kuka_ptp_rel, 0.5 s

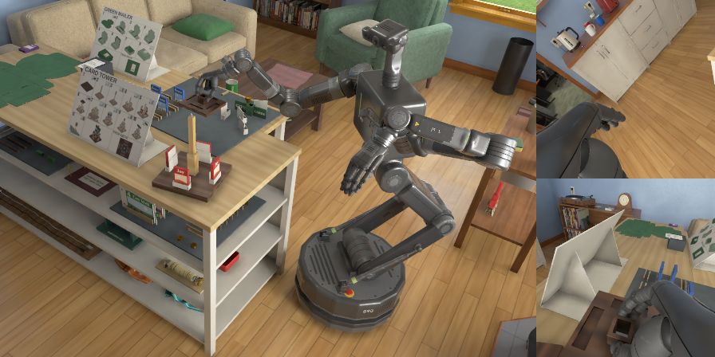R joints 62 16 -7 83 11 -89 54, 690 -279 213, 38 37 -85, 74 -67 4, 27, tips 15 25 124, 24 67 126, 6 68 125, -11 42 56, -22 42 51. L joints 61 124 -26 135 97 -77 56, 277 429 292, 0 0 -100, -86 -51 0, 96, tips 15 12 123, 21 -106 124, 4 -106 125, -13 -107 122, -28 -104 102. Torso joints 235. Base. Camera 814 1536 1183, -18 -78 -60, -98 18 7

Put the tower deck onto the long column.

R: PTP_REL {A1 8.03, A2 -3.21, A3 -10.79, A4 2.87, A5 2.39, A6 -5.92, A7 9.43}
R: GRIP(12.4)
L: PTP_REL {A1 0.03, A2 0.03, A3 0.12, A4 -0.08, A5 0.13, A6 -0.07, A7 -0.08}
